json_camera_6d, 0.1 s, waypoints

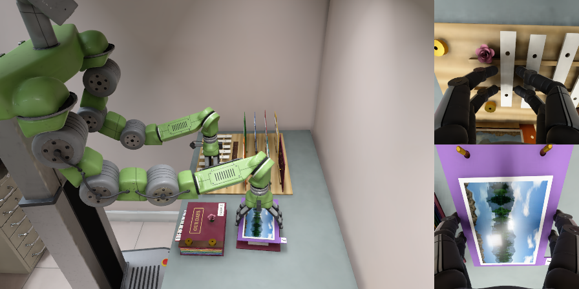R 150 275 1101, 7 82 56, 99 2 -15, 126, tips 18 -76 145, 18 77 145, -18 77 145, -18 -76 145. L -18 102 1370, 7 82 57, 8 -58 81, 27, tips 18 22 146, 18 -21 146, -18 -21 146, -18 21 146. Base. Camera 904, -7 -82 -57
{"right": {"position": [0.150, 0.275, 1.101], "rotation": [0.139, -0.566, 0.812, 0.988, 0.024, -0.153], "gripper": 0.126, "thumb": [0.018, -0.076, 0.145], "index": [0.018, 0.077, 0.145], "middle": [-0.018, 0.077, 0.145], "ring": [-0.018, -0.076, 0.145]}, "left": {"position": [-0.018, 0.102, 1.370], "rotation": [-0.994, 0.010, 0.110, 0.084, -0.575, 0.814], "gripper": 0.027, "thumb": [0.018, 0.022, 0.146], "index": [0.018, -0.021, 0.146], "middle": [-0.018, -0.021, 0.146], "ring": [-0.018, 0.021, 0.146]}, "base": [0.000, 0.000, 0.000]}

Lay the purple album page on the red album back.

{"right": {"position": [0.152, 0.292, 1.114], "rotation": [0.140, -0.579, 0.803, 0.988, 0.024, -0.155], "gripper": 0.121, "thumb": [0.018, -0.062, 0.149], "index": [0.018, 0.057, 0.151], "middle": [-0.018, 0.057, 0.151], "ring": [-0.018, -0.053, 0.152]}, "left": {"position": [-0.018, 0.103, 1.371], "rotation": [-0.992, 0.004, 0.122, 0.097, -0.578, 0.810], "gripper": 0.026, "thumb": [0.018, 0.022, 0.146], "index": [0.018, -0.021, 0.146], "middle": [-0.018, -0.021, 0.146], "ring": [-0.018, 0.021, 0.146]}, "base": [0.000, 0.000, 0.000]}
